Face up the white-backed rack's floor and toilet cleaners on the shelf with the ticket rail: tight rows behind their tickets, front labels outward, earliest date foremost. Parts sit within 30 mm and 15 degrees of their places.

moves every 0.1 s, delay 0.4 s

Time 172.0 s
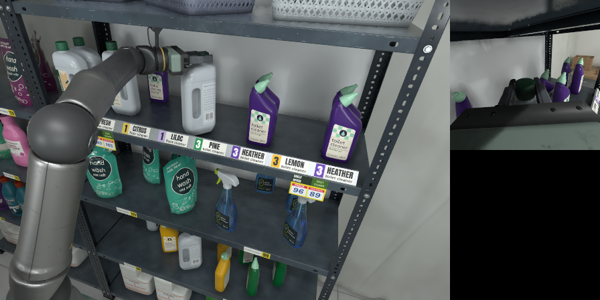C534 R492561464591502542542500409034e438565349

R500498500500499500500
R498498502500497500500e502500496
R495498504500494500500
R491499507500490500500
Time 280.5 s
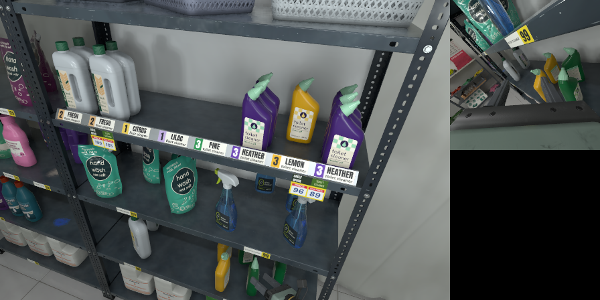C534 R540740398438517577574545550062e535702277

R503506505
R506513511500499500500
R509521517500499501500
R512527522501499501500
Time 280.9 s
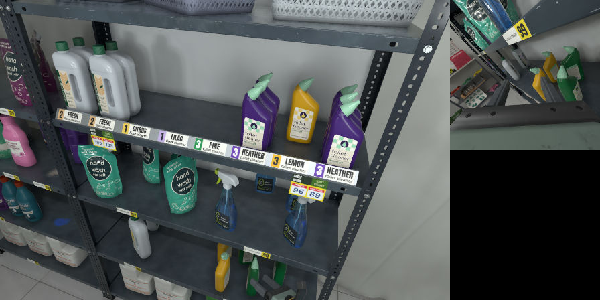C534 R540741398438517577574545550062e535704277

R514531525
R515533527501499500500
R514532526502499499500
R512530524503499499500
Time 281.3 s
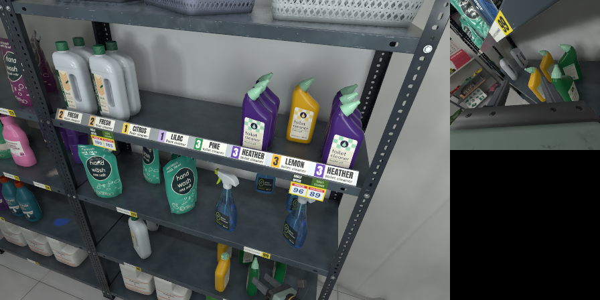C534 R543748404437516576573546551062e538708283

R509523518502500499500
R506516512501500499500
R503507505
R501502502
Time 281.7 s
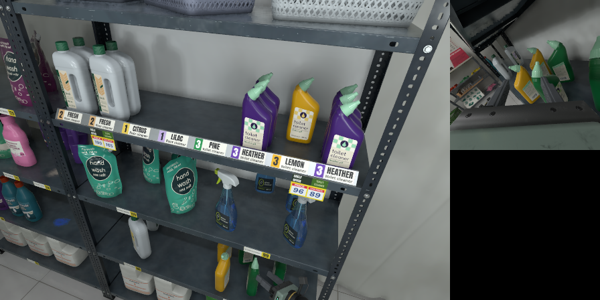C534 R549762416435514575572544554062e540719300

hold
hold
R495500508
R489499517501501500500e502496508
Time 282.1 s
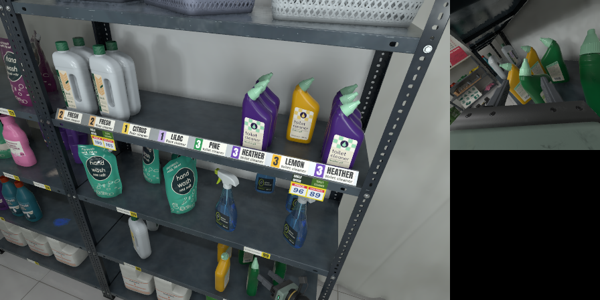C534 R551768420435513575572543555062e540725310

R484500522
R482502523
R483503521
R487503516
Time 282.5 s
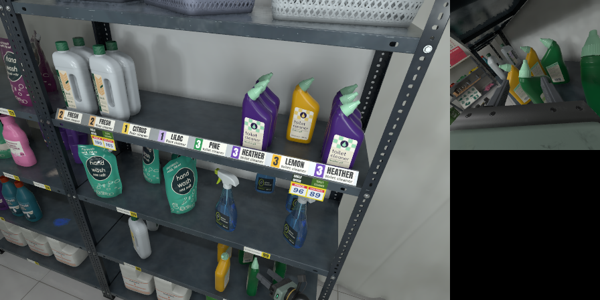C534 R549768423435513575572542555062e540725310

R492504509
R495504504
hold
hold
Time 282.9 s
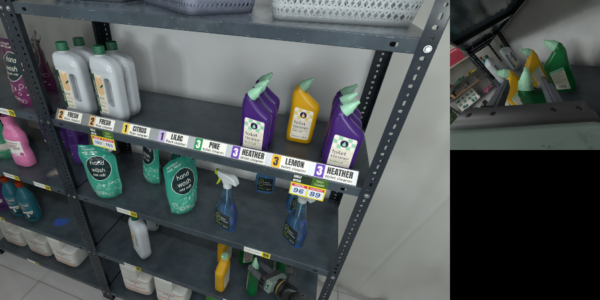C534 R542769432436512576572542555062e540724315

R500500499500500500460
R500500500500500500460
R500500500500500500460
R500500500500500500467
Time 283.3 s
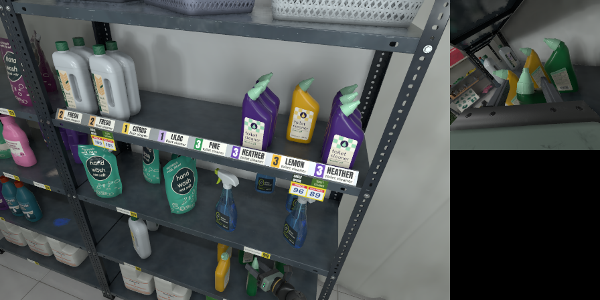C534 R540770434436512576572542555062e540725316

R500500500
R500495500
R500490500
R500490500
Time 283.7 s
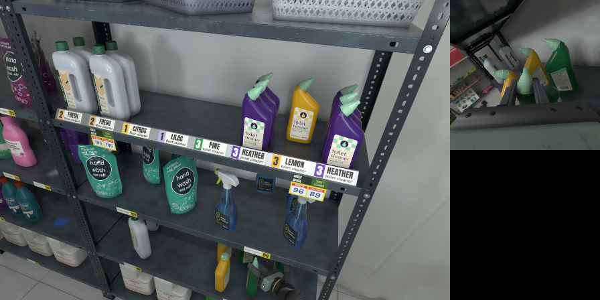C534 R540770434436512576573542555030e540725316

hold
R500498500
hold
hold
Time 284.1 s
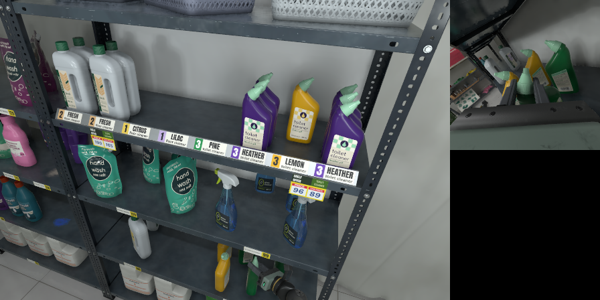C534 R540767434436513576573542554030e540724315

hold
R502492496500502500500
R503485491499506500500
R505478485500510500500
R506474482501513500500
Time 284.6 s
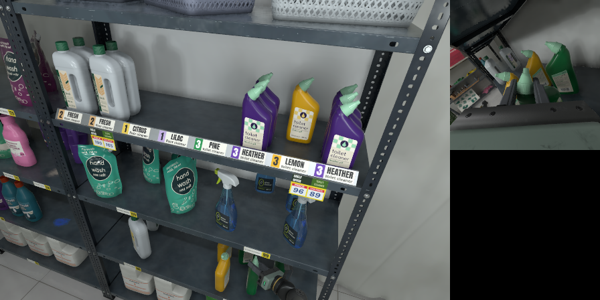C534 R540767434436513576573542554030e540723315

R507473479501516500500
R508473478501518500500
R508474478501518500500
R507476479501518500500
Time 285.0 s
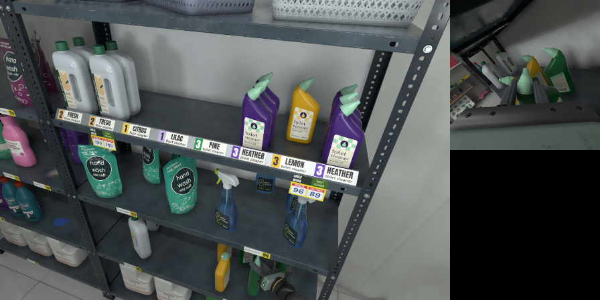C534 R542760429445513583578542545030e541720306

R507477480501518501500
R506477479501518501500
R506477479501518500500
R507477479501518500500
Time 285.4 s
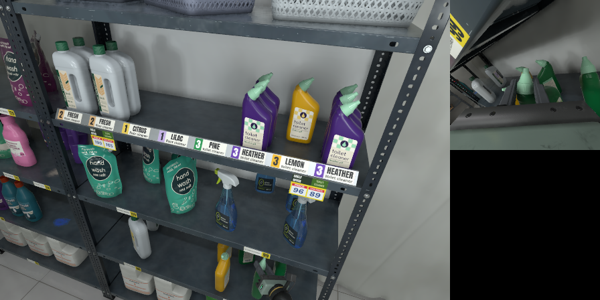C534 R545749420470513595588542522030e537715284

R508477479501518500500
R507476479501518500500
R507474480500518500500
R508473481500518500500
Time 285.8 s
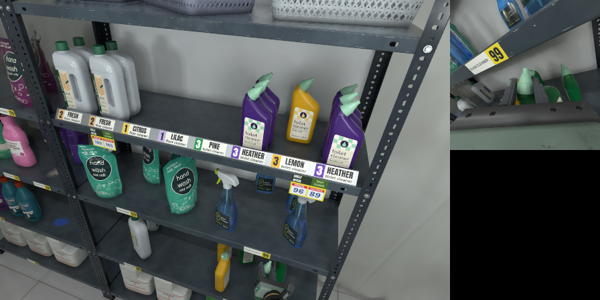C534 R549739410498513599591542496030e529713268

R509471482501518499500
R510469482501518499500
R512465483501518500500
R513461485501518500500
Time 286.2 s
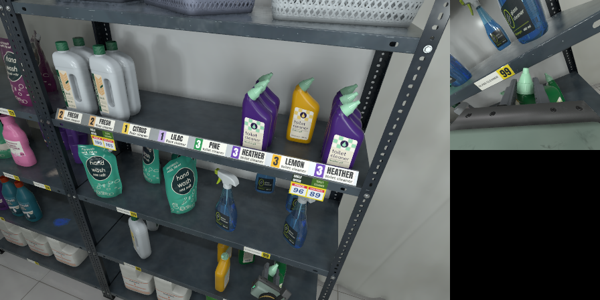C534 R552728401526513596586542470030e522712257

R514457486501518499500e508474506
R514454488500518499500e512469510
R512451492500518499500e515463517
R507448496501517499500e516459524
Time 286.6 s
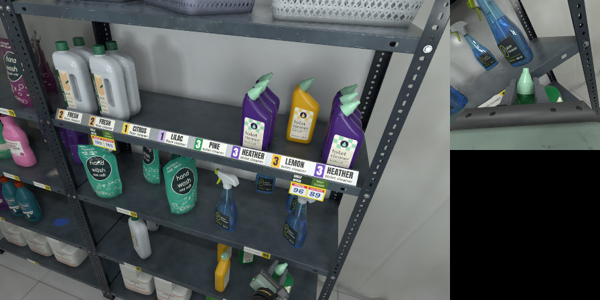C534 R558714393552513584574542448030e520706254

R501447500501516499500e515454528
R493447503501516499500e514452533
R487447505501514499500e510452536
R483448506501513499500e506453535
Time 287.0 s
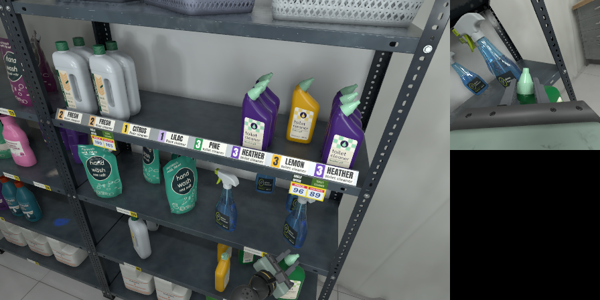C534 R563693389573513567557542429030e524690258

R481448507501511499500e502455534
R481449508501509499500e497458532
R481449508501508499500e494461530
R481450508500507499500e491464528
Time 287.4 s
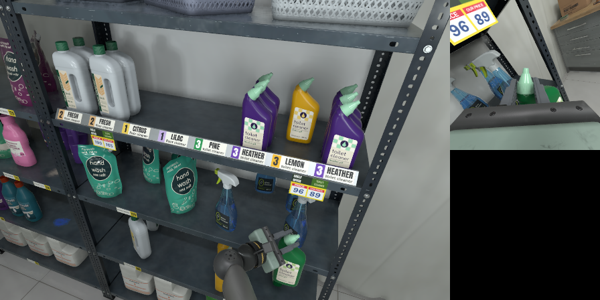C534 R559671389587513548539542418030e529669271

R481450508500506499500e486464524
R481450508501505499500e475457518
R480450509501504499500e473459515
R480450509500503499500e470462513
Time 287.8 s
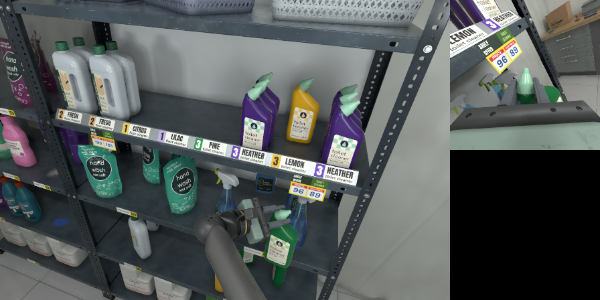C534 R550649392593513535527542413030e528651285

R481451509e468465511
R480450509500501499500
R481451509500501499500
R481451510
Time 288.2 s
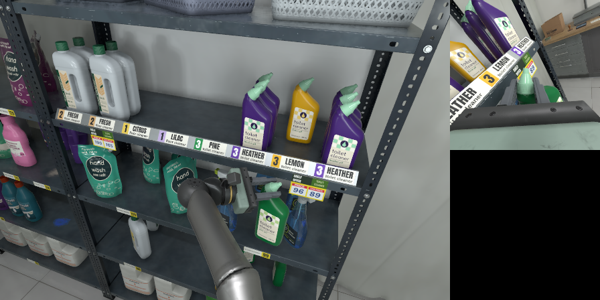C534 R541627395595513528520542412030e518633294

R481452510
R480455511
R480457510
R478457509499499499500
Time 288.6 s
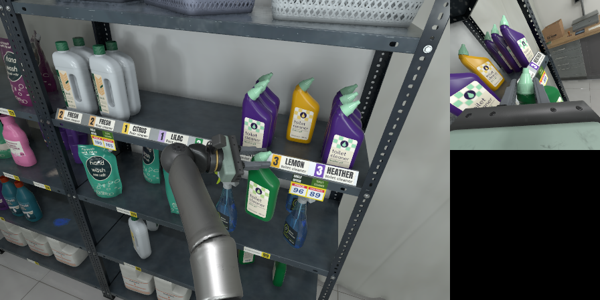C534 R532605399596513526519542411030e506620300

R477459510499498499500
R477461512500497499500
R478465516500496499500
R480470522500496499500
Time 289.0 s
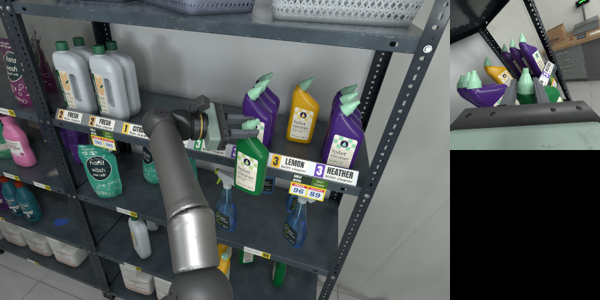C534 R523585404595513527519542411030e496612308

R481479533501496499500e475491528
R483486542501496499500e474493532
R486493542501496499500e475495530
R487498539500496499500
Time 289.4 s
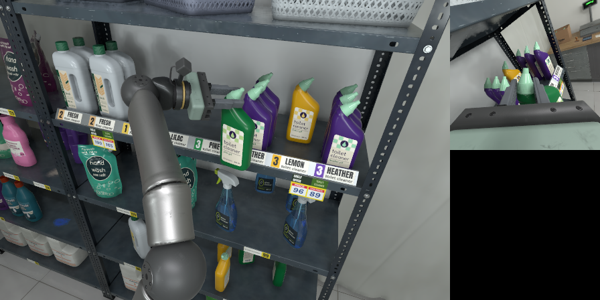C534 R513569410594514531523541412030e486607316

R491501539500496500500
R494503540500496500500
R498506542500496499500
R503509546500496499500
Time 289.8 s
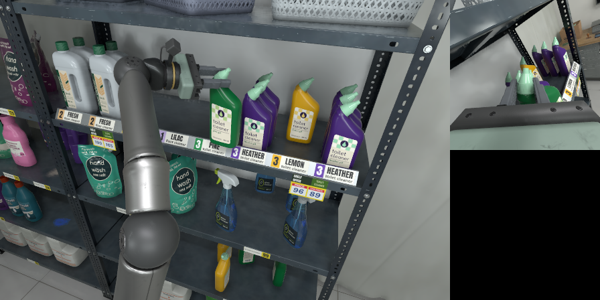C534 R505564426592513536528543414030e473603329

R507512549500497499500
R511513549500497499500
R512514547500497499500
R512514543
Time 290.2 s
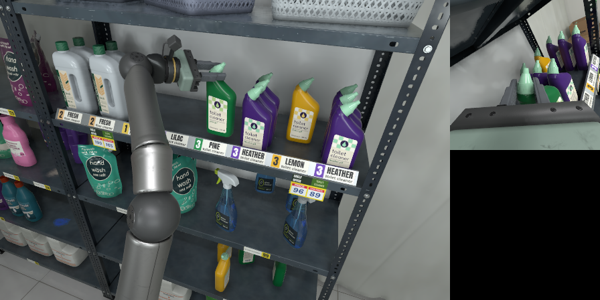C534 R503566445590513542533543416030e472606345

R510513536500498499500
R507511526
R505508514500499500500
R502507506
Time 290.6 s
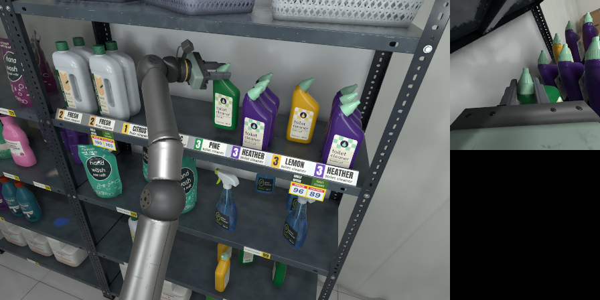C534 R507572467588513545536543417030e471615365

R501504499
R500502498
hold
R500502500
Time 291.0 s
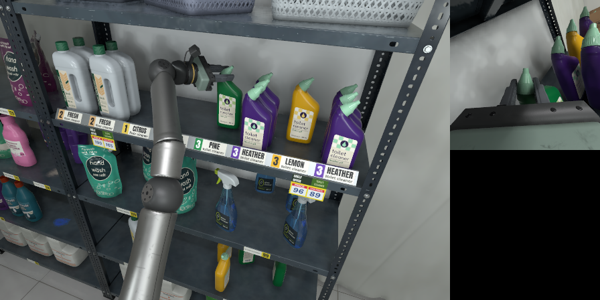C534 R509578477587513547538542418030e468622376

hold
hold
R500499500500500500500
hold
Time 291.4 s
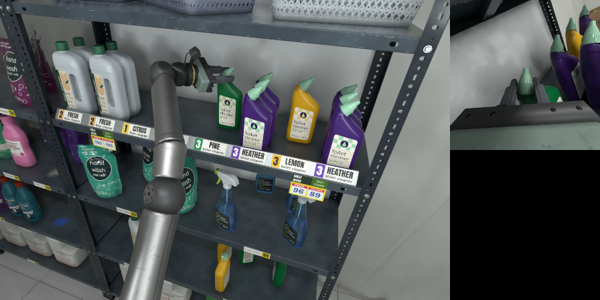C534 R510578477587512547538543418030e470622375

hold
hold
hold
hold
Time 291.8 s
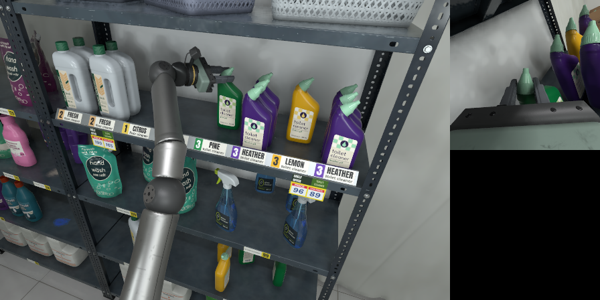C534 R510578477587512547538543418030e470622375

hold
hold
hold
R500500500500500500522
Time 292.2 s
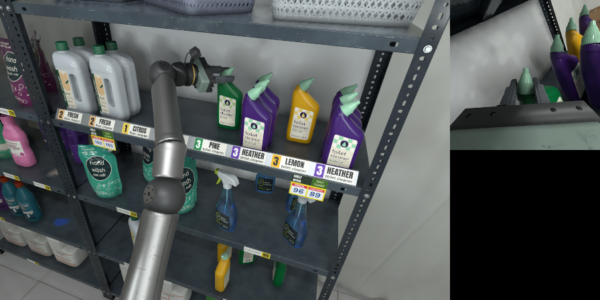C534 R510578477587512547538543418030e470622375

hold
hold
hold
R500500500
R501498499499500499500
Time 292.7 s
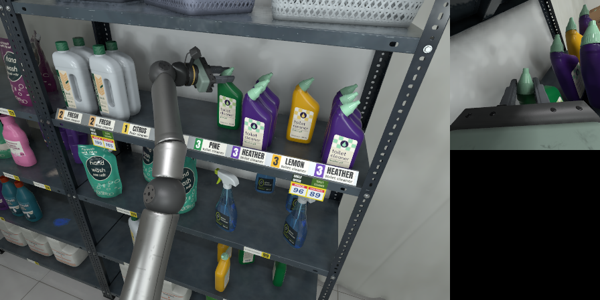C534 R510578477587512547538543418045e470622375

R497497497
R490497494499500500500
R483497491
R479497490
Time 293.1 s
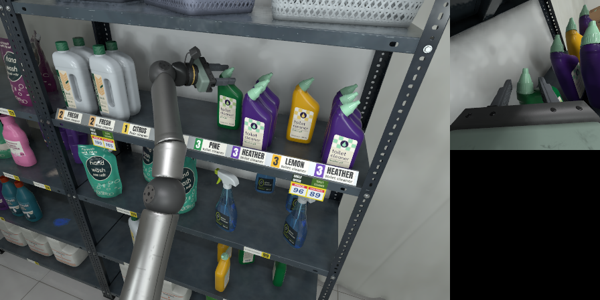C534 R510578477587512547538543418052e470622375

R478499487499499501500
R477504481497497503500
R480511473494495505510
R483520467490492508500
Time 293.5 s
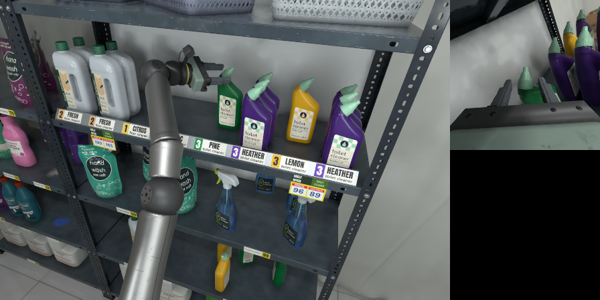C534 R505577473587512547538542418052e469620373

R486526464488491510500e514483450
R488528463487491511500e513487453
R490530464487491511500e514491456
R490530463487491510500e518497461
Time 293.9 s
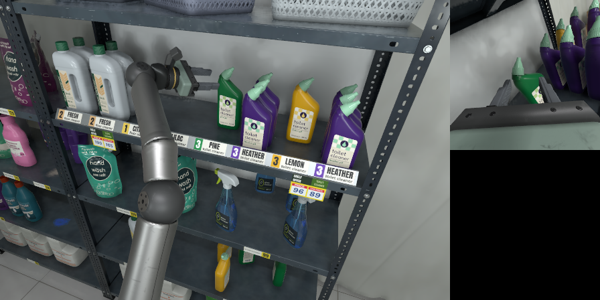C534 R495580463584520551541538417062e471613361

R490530462487490509500
R491531462487490509500
R492532461487491509500
R492534463487490509500
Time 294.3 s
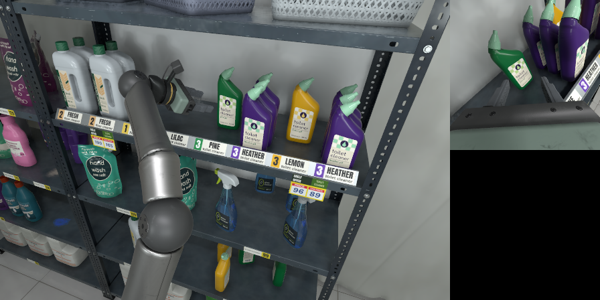C534 R490593447571542556549528417062e478607340

R494534468488491508500
R497533477490493506500
R498534485491495505500
R501539489492495505500
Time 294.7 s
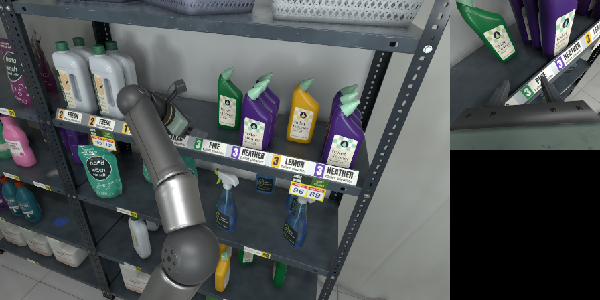C534 R486607429557561556559518421062e491610326

R503543491493494504500
R504543492494493504500
R504544493495493503500
R506546493495493502500
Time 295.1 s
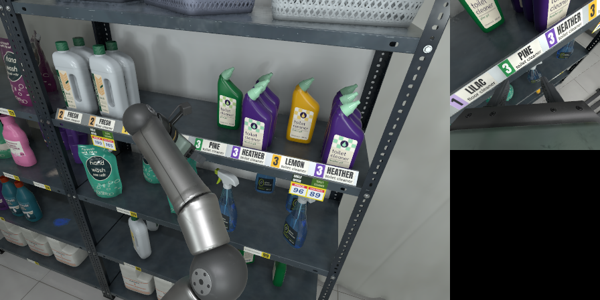C534 R485623420546573551566511425062e503616322

R507548493496492501500
R507550494497492501500
R507551495498493501500
R508552497498494501500
